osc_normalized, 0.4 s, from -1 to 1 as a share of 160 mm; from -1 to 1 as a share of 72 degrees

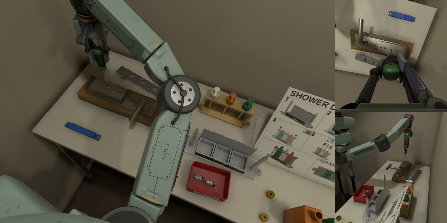R 603 408 259, 0 0 -100, -38 93 0, 31. Base. Camera 253 -38 797, 47 23 -85, 54 -84 7

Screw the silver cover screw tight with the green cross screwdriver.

[0.001, -0.002, -0.050, 0.000, -0.001, -0.143, 0.64, 0.000, 0.000, 0.000]
